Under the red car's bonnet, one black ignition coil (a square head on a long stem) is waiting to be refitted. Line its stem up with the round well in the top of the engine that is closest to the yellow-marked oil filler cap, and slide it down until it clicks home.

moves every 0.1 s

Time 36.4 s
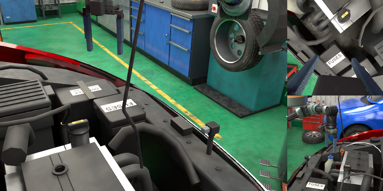C528 R474567445500600500404500530080e547517429

R500500500500500500476
R505502499499496500500
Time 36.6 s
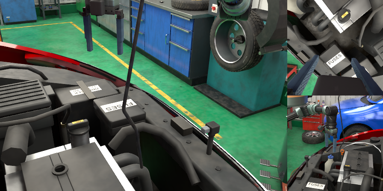C528 R474568445500600500404500529073e547517429

R514504497498489501500
R523507494496481501500
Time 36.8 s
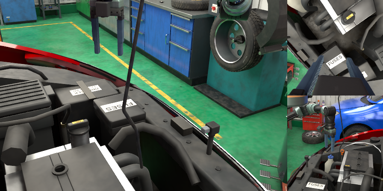C528 R478569444499600498402500518056e550516428

R530508491495475500500
R535510490494472500500
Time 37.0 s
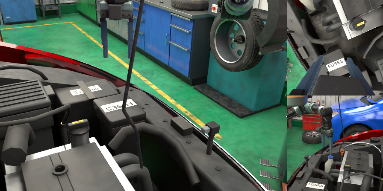C528 R485571441500600493400500498056e556515427

R539512490493469499500e528503492
R540512490493468498500e525504494
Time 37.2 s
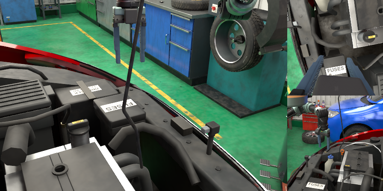C528 R494574439503599488403499474056e563515425

R540512490494468497500
R541512490494468496500
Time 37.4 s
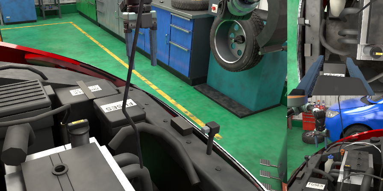C528 R503576437508598484413500451056e568514424

R541513491494468495500
R541514491495467495500e518503498
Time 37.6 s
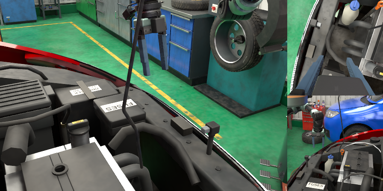C528 R512579435516597483427500431056e573512425

R540514492495467495500e518511495
R540516492496468494500
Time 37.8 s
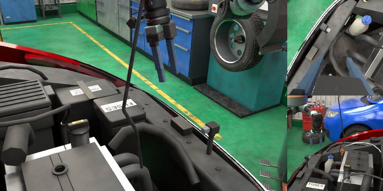C528 R519582433522596484442499419056e578515424

R539517493497468493500
R539517494498468492500
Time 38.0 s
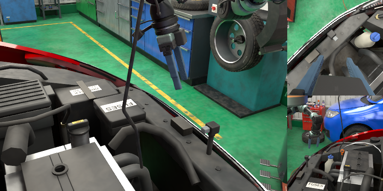C528 R530587431532594490469500405056e582515424

R538518495498468492500
R536520495499468493500
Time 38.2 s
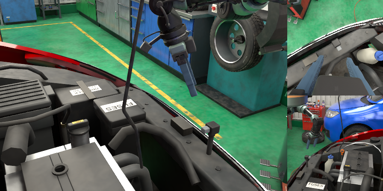C528 R538591430539592497494500400056e586516424

R535522495500468493500
R531522497501471493500
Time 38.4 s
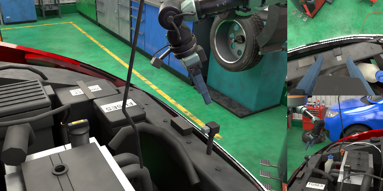C528 R546596429544590508518500402056e590518424

R525521498501474494500
R518518499501479496500
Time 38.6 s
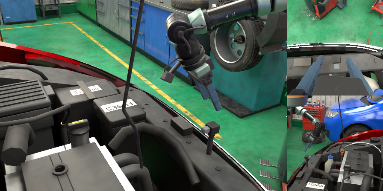C528 R551600429545588517536500407056e593520424

R512514499501485497500
R507508499501492498500
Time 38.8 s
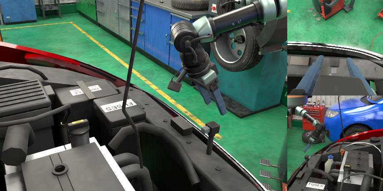C528 R553603428545587523545500411056e595522423

R503503500
R500501500500499500500
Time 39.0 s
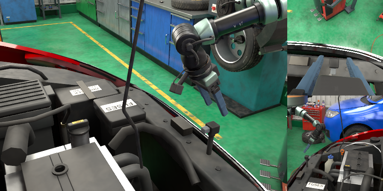C528 R554604428545586523546500411056e596523423

R500500500
hold
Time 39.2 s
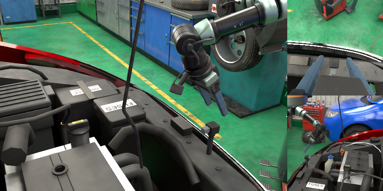C528 R554604428544586524547500412056e596523423

R500505500
R499514500
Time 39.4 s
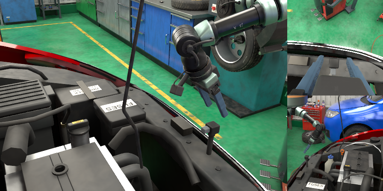C528 R554605428544586523547500412056e596523423

R499523500500501500500
R499530499
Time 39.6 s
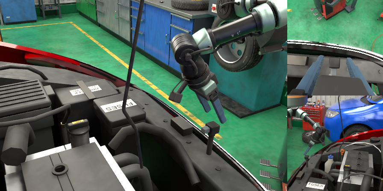C528 R554611428545586523546500411056e595526422

R500529499
R500525500
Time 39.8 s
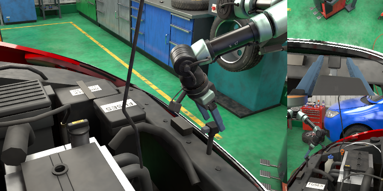C528 R553617428545586523546500411056e593530421

R500518501
R500512500
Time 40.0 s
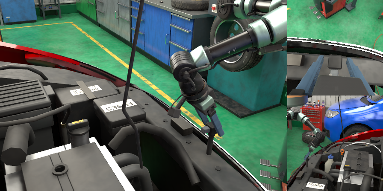C528 R553620428545586523546500411056e593533421

R500507500
hold
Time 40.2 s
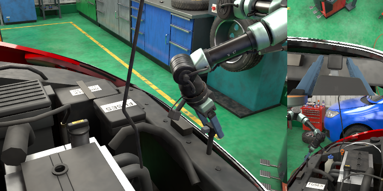C528 R554622428545586523546500411056e592534420

hold
R500500500500500501460
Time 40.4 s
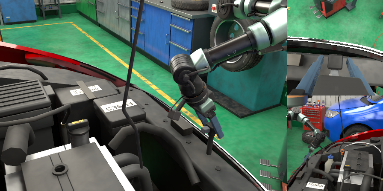C528 R553622428545586523546500411056e592534420

R500500500500500500460
R500500500500500500460
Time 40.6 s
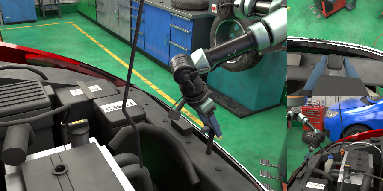C528 R554622428544587523546500411041e593534420

R500500500500500500460
hold
hold
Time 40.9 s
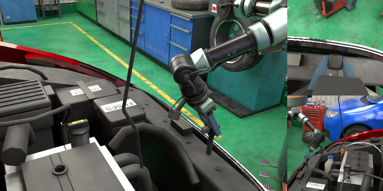C528 R554622428544587523546500411032e593534420

R500497500
R499489500
